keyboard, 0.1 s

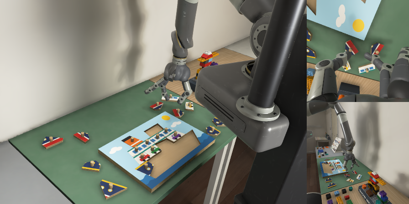R 153 701 1199, -1 100 -3, -91 0 41, 38, tips 0 -31 176, 30 122 160, 0 29 178, -30 116 164. Base. Camera 782, 4 52 85, 100 -9 0

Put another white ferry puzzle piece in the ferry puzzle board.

> d1 w26 e4 index 0 -1 1
